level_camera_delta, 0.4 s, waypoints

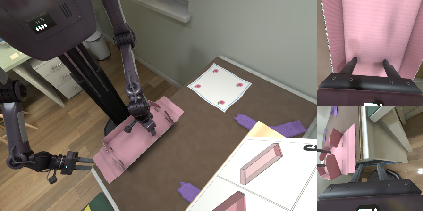R -457 750 142, 75 66 2, -55 64 -53, 40. L -155 709 309, 0 100 0, -69 0 72, 79. Base. Camera 736, -12 84 53, 99 14 0

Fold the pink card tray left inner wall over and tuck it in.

R503498500500500500500 L500504502500500500501 B500500500
